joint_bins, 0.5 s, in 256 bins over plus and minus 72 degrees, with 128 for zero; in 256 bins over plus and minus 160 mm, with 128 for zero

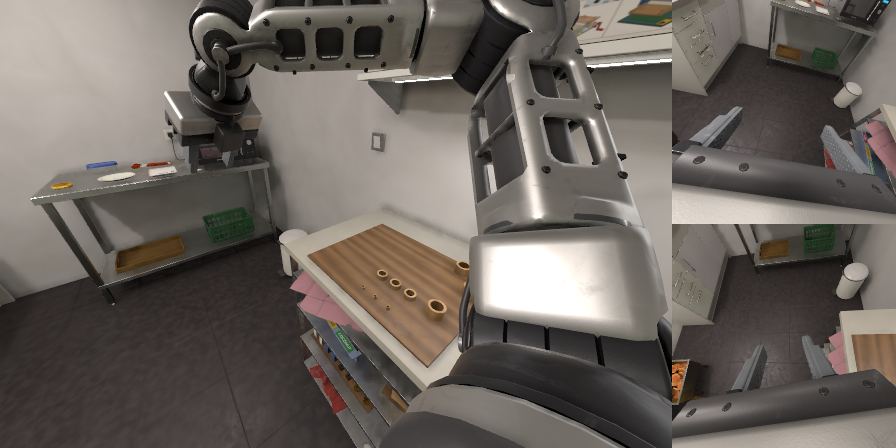R joints -27 139 48 103 -79 59 52, 527 -213 1279, 68 1 -73, 2 -100 0, 50. L joints 129 81 -116 139 -122 56 59, 448 247 1170, 82 -17 -54, -20 -98 1, 110. Torso joints 469. Base. Head -48 29. Camera 99 -67 1369, 59 -65 -48, -74 -67 0

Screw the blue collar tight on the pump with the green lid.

129 127 128 129 128 128 129 117 129 129 128 129 128 129 128 255 128 108 128 127 128 128
